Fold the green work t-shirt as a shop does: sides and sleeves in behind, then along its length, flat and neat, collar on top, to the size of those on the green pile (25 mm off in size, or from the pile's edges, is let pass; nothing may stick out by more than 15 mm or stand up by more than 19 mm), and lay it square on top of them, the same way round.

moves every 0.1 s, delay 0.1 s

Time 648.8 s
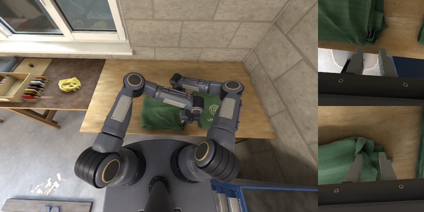C561 R541698375524597499597476496028e587615333 L543682320494600500600506496027e472604335 E498561

R494488497
R493488497
R494487497
R494487497
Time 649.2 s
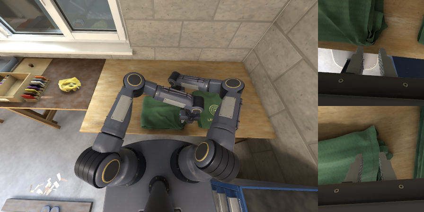C561 R538693374525597499597475497028e586612333 L543682320494600500600506496027e471604335 E498561

R495487498500500501500
R495488498e500498500
R496488498500500502500e502499499
R496489498500500503500
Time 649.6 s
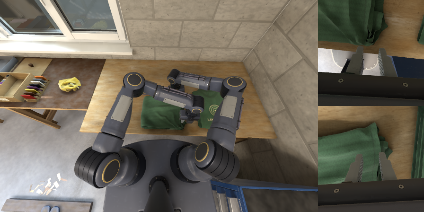C561 R536688373523597499597477497028e586609333 L543681320494600500600506497027e472604335 E498561

R497488499500500504500
R497490499500500504500
R498494499
hold
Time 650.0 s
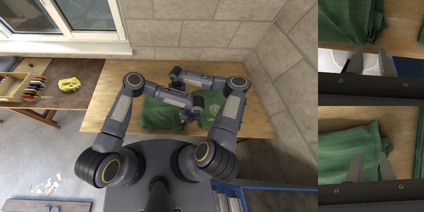C561 R535683373518598499598482497028e588607332 L543681320494600500600506496027e471604335 E498561

R499499499
hold
L499499499500500500484
R500500500501503501500 L495500502500500499500
R500501502501507502500 L490501504
R500501503501510503500 L488502506500500499500
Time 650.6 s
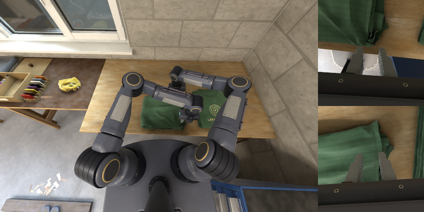C561 R536684373517599499598483493028e589607332 L541681321495600500600505496025e470604335 E498561

R500502503501512504500 L487503507
R500503504502513504500e506510497 L486504507500500499500
R500503504502514504500e506511497 L486505507501500498500
R500503504501514505500e505506497 L486506508
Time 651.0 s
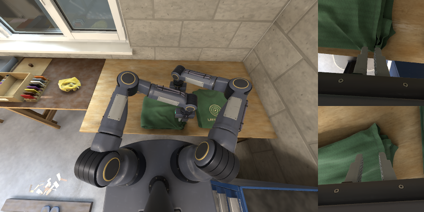C561 R536685375512599499597488478028e591609331 L537683324496600500600504496011e464604336 E498561

R500502504501513505500e504504498 L487506507500500499500
R501502504502513504500e504504498 L488507506
R500502504502512504500e504504498 L489508505500500499500
R500501503501510503500e503505498 L490508505500500498500e493504501
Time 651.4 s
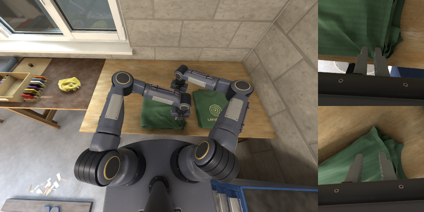C561 R536686377504600499591496458028e593611329 L531686327498600500600502496011e458605337 E498561

R500500503501508502500 L491507505e490504501
R500501501501505501500 L494504502e492506501
Le498503500
R499498499
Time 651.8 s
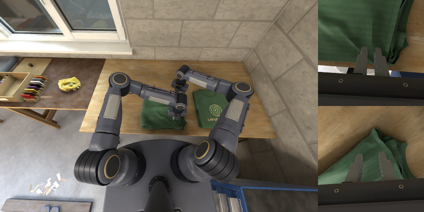C561 R537687379501600500585500447028e595613328 L528689329500600500600500497011e454608338 E498561

hold
hold
hold
R500501501499505500509 L500499498500500500540
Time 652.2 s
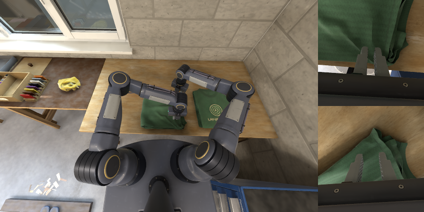C561 R537686379501600500585500447028e595612329 L528688329500600500600500496011e454606338 E498561

R501502502499510500500 L502499496500500500540
R502502503499513499500 L503498495500500500540
R502502503499514499500 L503498494500500500540
R501502503498515499500 L503498494500500500526
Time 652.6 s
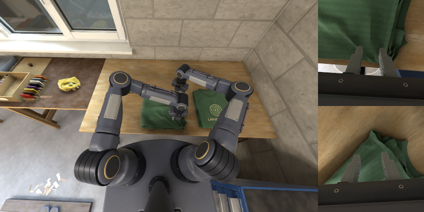C561 R537687380501600499577498436038e594613329 L529687328499600500600501497029e455606338 E498561

R501503502498516499500e496506502 L504498493
R501504501499516499500 L504498492
R502504501499517499500 L504498492
R501504502498518499500 L504497492
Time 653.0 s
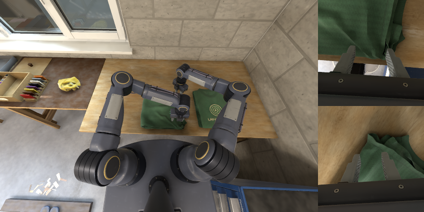C561 R538689381502600496557495418037e592614330 L531687325499600500600501497055e457605337 E498561

R501504501498517499500 L504497492
R501505501498517499500e497507501 L504497492
R501505501498517499500e496508502 L504498492
R501505501498516498500e495507502 L504498493
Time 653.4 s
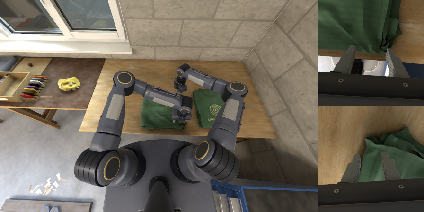C561 R539691382501600492534492406037e591616331 L533686322499600500600501496055e460604337 E498561

R500505500499516498500e496505502 L504498493
R500505500499515499500 L504498494
R500505500499514499500 L503498494
R499504499499513499500 L502497495
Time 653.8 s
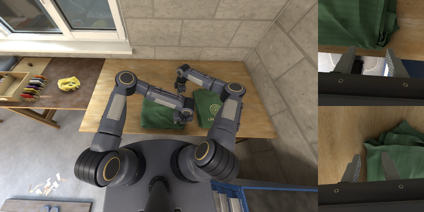C561 R540693383501599489510489401037e589617331 L535685320499600500600501496055e462604337 E498561

R499504499499512499500 L502498495
R500502499499507500500
hold
hold
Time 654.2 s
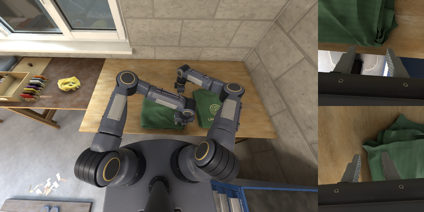C561 R540695383500599488496488401037e589618332 L536684318499600500600501497055e464603336 E498561

hold
R500507499
R501515499
R501516499
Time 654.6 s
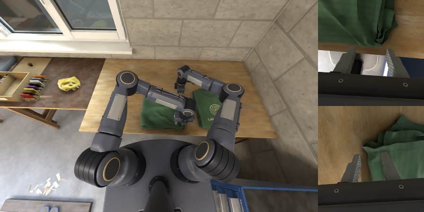C561 R540697383500599487497487401037e589619332 L536684318499600500600501497055e464603336 E498561

R500513499
R499509499e497509500
R499504500
R499502499
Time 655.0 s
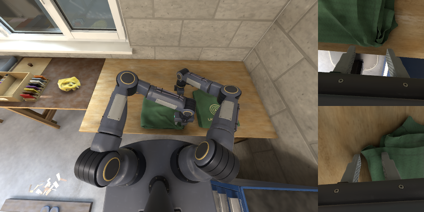C561 R540703383500599487497487401037e588623332 L536685318499600500600501496055e464604336 E498561

hold
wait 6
R500500499501500500497
R500500498
hold
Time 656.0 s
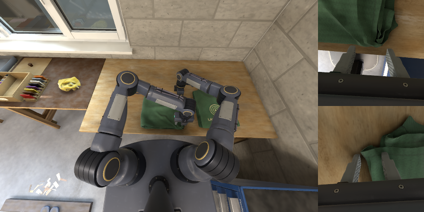C561 R540703383500599487497487401037e588624332 L536685319499600500600501497055e464604337 E498561

R499500498
R499500497500500500497
hold
R500500498500500500497
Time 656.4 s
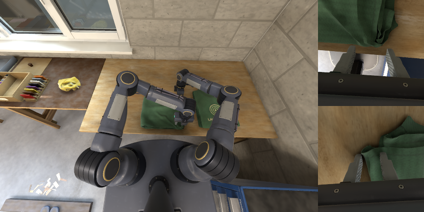C561 R540703382500599488497488401032e588623331 L536685319499600500600501497055e464604337 E498561

R499499497
R499499497501500499497
hold
R500500498500500500497
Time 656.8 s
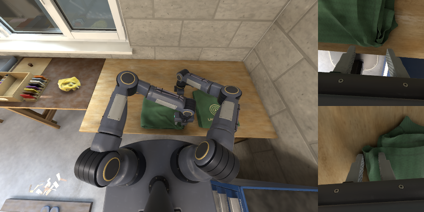C561 R540703382500599488497488401026e589623331 L536685319499600500600501497055e464604336 E498561

R500500497
R499499497500500500497
hold
R499499498500500500497
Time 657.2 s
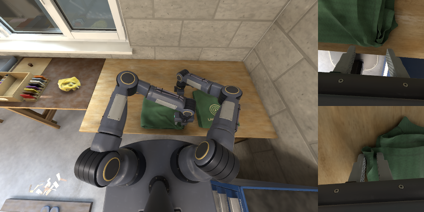C561 R540703381500599488497488401020e589623331 L536685319499600500600501497055e464604336 E498561

R500499497
R500499497501500500497
hold
R499499498500500500497
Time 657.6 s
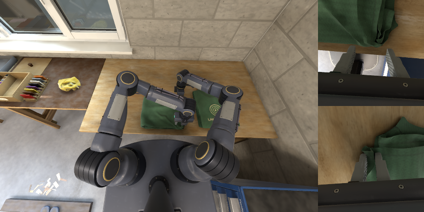C561 R540703380500599488497488401015e590623331 L536685319499600500600501497055e464604336 E498561

R499499498
R499499498500500500497
R499499497
R499498497500500500497
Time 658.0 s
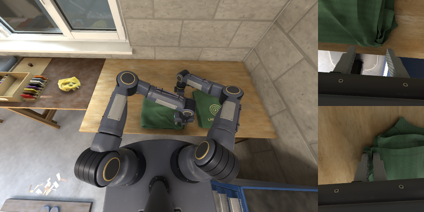C561 R540703380500599488497488401008e590622331 L536685319499600500600501497055e464604336 E498561

hold
hold
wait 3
R500497499501500500500
R500495498503500500500
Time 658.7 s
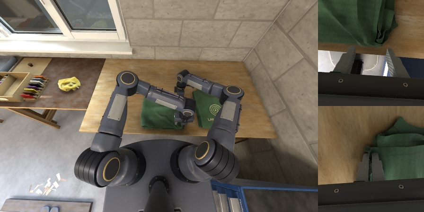C561 R540703379500599487497487401003e590622330 L536685318499600500600501497055e464604336 E498561

R499493498504500499500
R499493497504500499500
R499493496504500500500
R500493496505500500500e508500495
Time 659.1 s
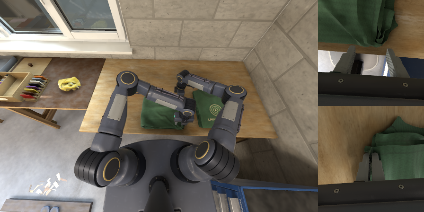C561 R540701379500600492497492400003e592620329 L536685318499600500600501497055e464604336 E498561

R499494495506500500500e510498494 Le498504501
R499496494507500500500e510495494
R499496493508500500500e511494493
R499495492509500500500e510496493
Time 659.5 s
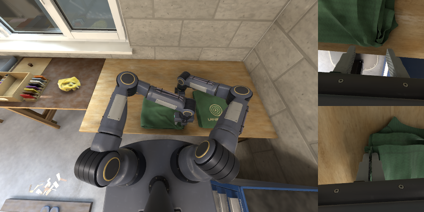C561 R540698377500600501497501400003e597618327 L536685318499600500600501497055e463605337 E498561

R499497491509501499500e510495493
R499499491508500499500e507496495
R499500492507500500500e506499495
R499501492506500500500
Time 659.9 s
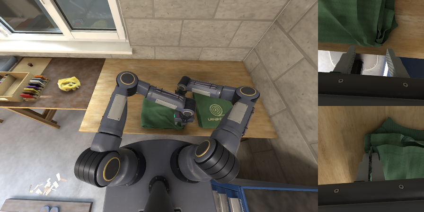C561 R540697374501599514497514401003e601615324 L536684319499600500600501497055e463604337 E498561

R499503492505500500500
R499505493505500500500
R499504494504500500500
R499503495503500500500
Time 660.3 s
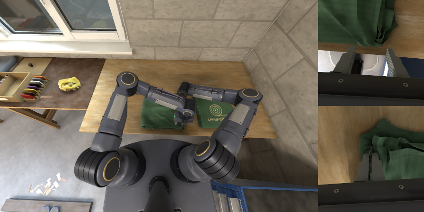C561 R540699371501597523496523403003e604616321 L536685319499600500600501497055e464605337 E498561

R499502496
hold
hold
hold
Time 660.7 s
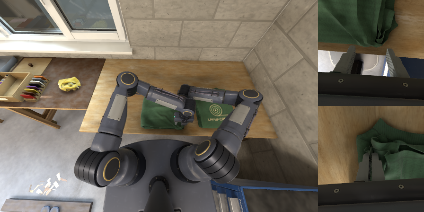C561 R540700369501597526496526403003e605617321 L536685319499600500600501497055e464605337 E498561

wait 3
R499495500499500500500
R499492500497500500500
R500490501496500500500
R500490501495500500500
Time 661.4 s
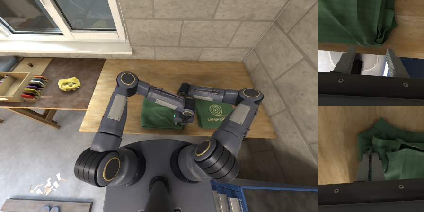C561 R540698370501597523496523403003e604616321 L536685319499600500600501497055e463605337 E498561

R500490502494500499500
R499491503493500500500
R499492504491500500500
R499493505490500500500e491504507
